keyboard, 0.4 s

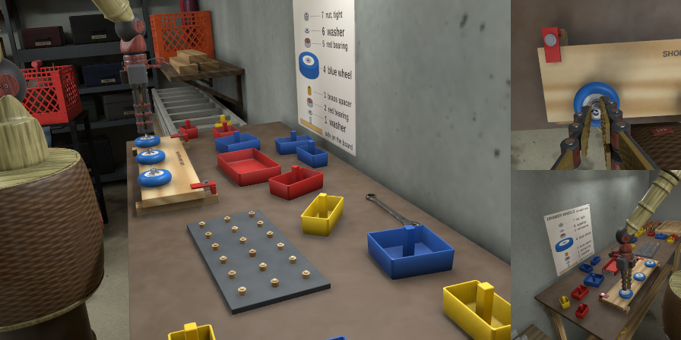R -344 287 1355, 0 100 0, 24 0 -97, 12. Base. Camera 387, -2 31 95, 100 7 0

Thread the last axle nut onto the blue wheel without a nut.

> d1 f1 s1 x5
